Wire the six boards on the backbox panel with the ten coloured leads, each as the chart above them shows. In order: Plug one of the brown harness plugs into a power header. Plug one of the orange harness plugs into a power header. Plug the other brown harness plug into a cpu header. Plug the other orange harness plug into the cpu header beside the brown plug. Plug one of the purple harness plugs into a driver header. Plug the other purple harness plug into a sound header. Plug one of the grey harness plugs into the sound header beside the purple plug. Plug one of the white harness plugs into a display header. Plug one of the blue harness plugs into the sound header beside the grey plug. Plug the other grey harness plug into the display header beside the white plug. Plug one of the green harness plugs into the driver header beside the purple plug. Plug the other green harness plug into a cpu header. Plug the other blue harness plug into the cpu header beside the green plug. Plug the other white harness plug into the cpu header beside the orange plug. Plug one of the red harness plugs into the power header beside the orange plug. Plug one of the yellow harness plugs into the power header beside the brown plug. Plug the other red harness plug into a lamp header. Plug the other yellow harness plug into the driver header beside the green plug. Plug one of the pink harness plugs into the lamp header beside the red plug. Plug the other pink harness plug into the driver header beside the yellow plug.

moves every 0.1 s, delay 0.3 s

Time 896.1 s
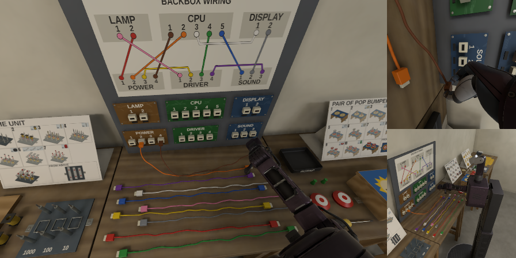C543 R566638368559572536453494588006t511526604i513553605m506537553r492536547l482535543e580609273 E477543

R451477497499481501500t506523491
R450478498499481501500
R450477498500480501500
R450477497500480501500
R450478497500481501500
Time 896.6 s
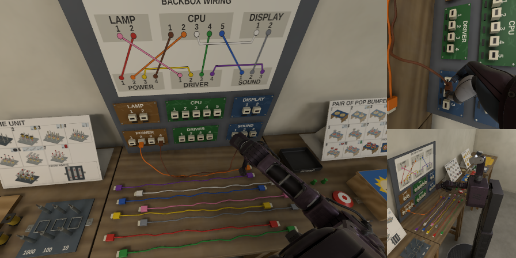C543 R543627366545573552428495569006t509526604i513553605m506537553r492536547l482535543e584604279 E477543

R450478498499481501500
R450477498499481501500
R451477498499481501500
R451477498500480501500
R450478499500480501500
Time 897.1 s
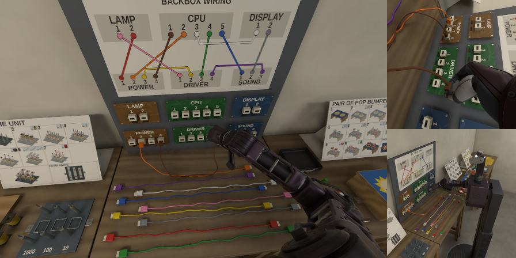C543 R516615365523574563409495540006t510526604i513553605m506537553r492536547l482535543e579600292 E477543

R451478499499481501500
R452479499499482501500
R456481501500483501500
R467486506500487501500
R478492512500492501500
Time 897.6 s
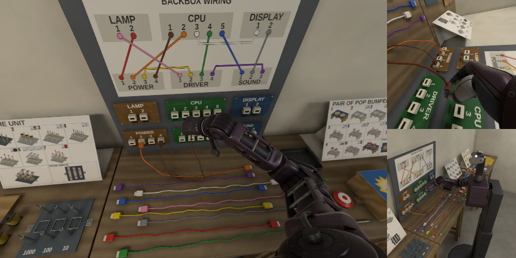C543 R490603364500575566400494506006t510526604i513553605m506537553r492536547l482535543e566597306 E477543

R488499516500496501500
R494503517
R498503514
R499502508t505518494i503483494m500501499
R499500503t504511497i502490497l500501499
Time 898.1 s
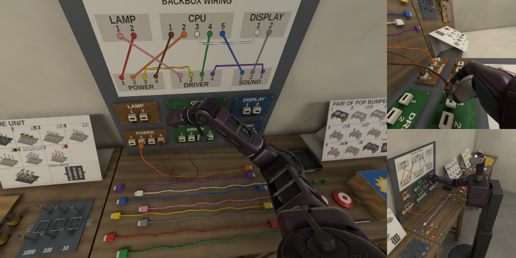C543 R479601371490575565401493492006t510526604i513553605m506537553r492536547l482535543e557594313 E477543

hold
hold
hold
hold
R499499501501499500500
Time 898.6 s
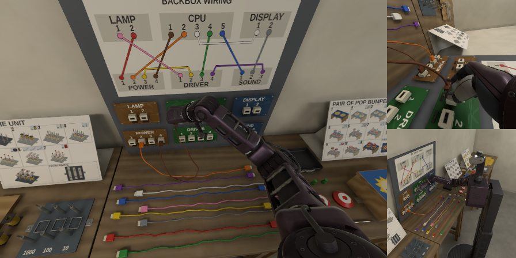C543 R479601374490575565401493492008t512526605i513553605m506538552r492536547l482536542e555594314 E477543

R499498503
R499498503502498500500
R499498503502498500500
R499498503
R499499502
R499499502t501512496i501489496
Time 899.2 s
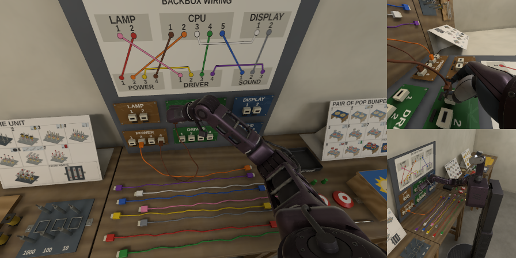C543 R478601376488573567401493490008t512526605i513553605m506538552r492536547l482536542e555593314 E477543

R499499502
R499500501502500500500
R499500501t501513496i502488496
R499500502499500499500t501516495i503485495
R498499503496500498500t501518494i503483494
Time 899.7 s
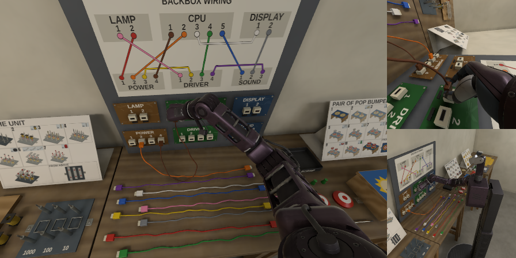C543 R478600378488573568401493489008t512525604i513553605m506538552r492536547l482536542e555593315 E477543

R498499503498500498500t501520493i503481493
R499500502501500499500t501523491i503479491
R499501502502500500500t501525490i503477490
hold
hold
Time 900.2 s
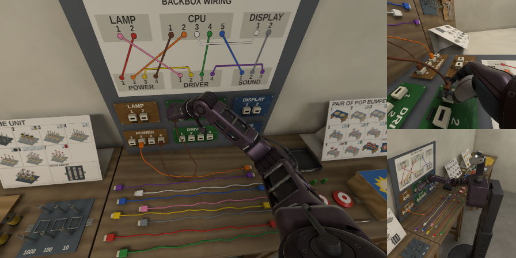C543 R478600378489574566401495489007t512526604i514552605m506538552r492536547l482536542e554592316 E477543

hold
R499502502504500501500t502529487i504473486
R499503503507499501500t504535482i506467481
R499501504502499500500t504536481i506466480
R499499505495499498500
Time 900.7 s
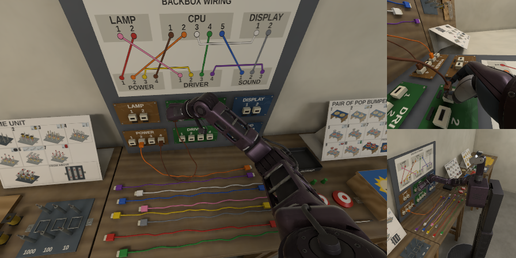C543 R478600378488572568401494489007t512526604i514552605m506538552r492536547l482536542e554593315 E477543

R498498506494499498500i506466479
R498499507496499498500
R499501506502499499500
R499504506507499500500
R499505505510500500500
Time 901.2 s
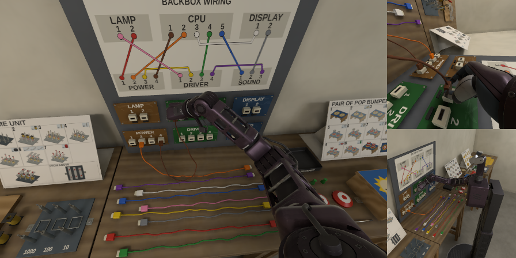C543 R478600379488575565401496487006t513527604i514552605m506538552r492536547l482536542e553591317 E477543

R499505506509500500500
R499501507500500500500
R499497508490500499500
R498495509485500498500
R498495509486500498500
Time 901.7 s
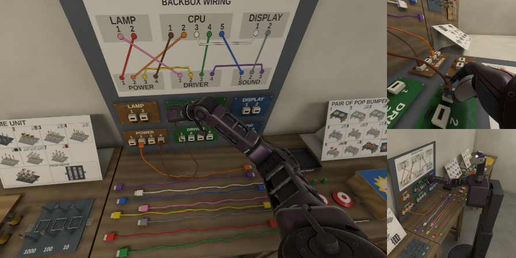C543 R478601380487568572401497485006t513527604i514552605m506538552r492536547l482536542e554593316 E477543

R498500507498500499500
R499505505510500500500
R500508504515500501500t501536480
R499508505514500501500
R498504507504500500500
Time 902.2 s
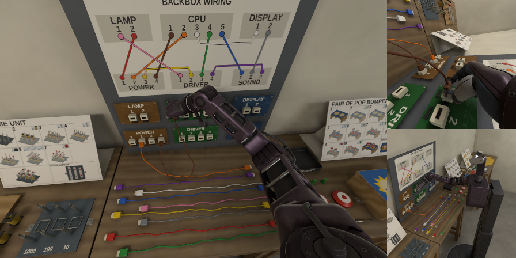C543 R478600380488575565401498485006t513526604i514552605m506538552r492536547l482536542e552590319 E477543

R498499508493500499500
R498498508492500499500
hold
hold
hold
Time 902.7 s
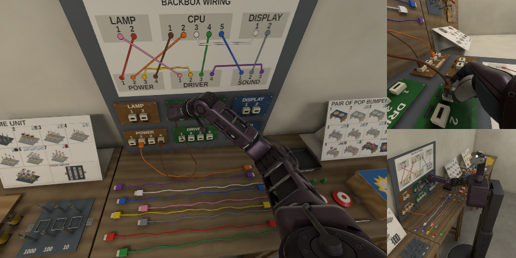C543 R478600381488573567401498484006t512527604i514552605m506538552r492536547l482536542e553590318 E477543

hold
R498503505505502501500t503536480i506465478
R498504504509503502500
R498502504503502501500
R498499506493501499500
R498497507488500498500
